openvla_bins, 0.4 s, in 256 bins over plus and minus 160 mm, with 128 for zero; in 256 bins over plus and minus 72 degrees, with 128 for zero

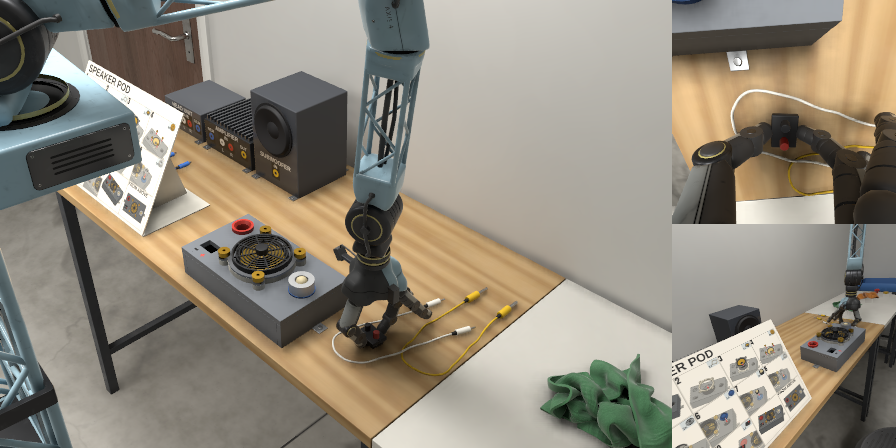R 68 204 1392, 1 80 60, 80 -37 47, 30, tips 0 -27 176, 30 118 163, 0 26 178, -30 113 167. Base. Camera 996, 0 -82 -58

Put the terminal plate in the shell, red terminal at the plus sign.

128 120 123 128 128 128 26 128 129 128 128 120 133 128 127 127 128 125 131 128 128 128
